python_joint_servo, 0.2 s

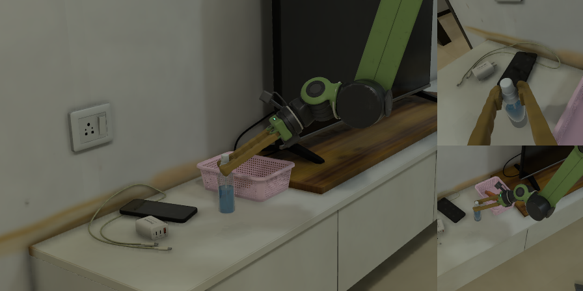R joints -56 72 162 43 47 125, 430 811 110, -4 85 -53, 100 5 -1, 23. Torso joints 67. Camera -997 946 563, 96 -8 -27, -10 -99 -4
arm.servo_j([-0.977, 1.252, 2.825, 0.759, 0.820, 2.183])
arm.gripper.move(0.023)
torso.move(0.067)

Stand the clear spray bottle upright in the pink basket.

arm.gripper.move(0.019)
